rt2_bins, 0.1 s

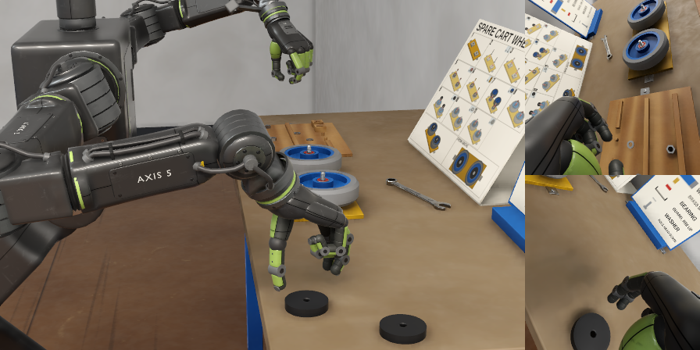R 343 -447 45, 1 0 -100, 86 50 0, 70, tips 15 4 124, 24 90 125, 6 89 125, -10 40 66, -21 39 60. L 418 379 120, 0 0 -100, -51 86 0, 12, tips 17 -28 107, 17 -66 108, 6 -44 74, -10 -40 66, -21 -39 60. Base. Camera 200 -1458 508, 8 95 -31, 100 -9 -2

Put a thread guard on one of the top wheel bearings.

0 128 128 128 128 128 128 68 128 128 128 128 128 128 128 128 128 128 128 128 128 128 128 128 128 128 128 128 128 222 128 128 128 128 128 128 128 128 128 128 128 128 128 128 128 128 128 128
